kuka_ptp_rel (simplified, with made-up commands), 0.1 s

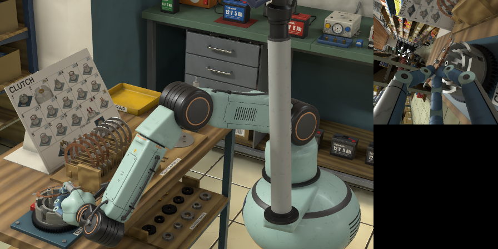R joints -65 61 77 -84 88 -37, 444 427 116, 86 -48 -20, -16 12 -98, 1, tips 0 -9 147, 6 5 146, -6 5 146. Torso joints 293. Base. Camera -481 1501 1049, 41 -79 -46, -88 -48 3

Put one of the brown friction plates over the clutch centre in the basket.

PTP_REL {A1 0.01, A2 0.66, A3 -0.30, A4 0.03, A5 -0.17, A6 0.44}
GRIP(0.0)
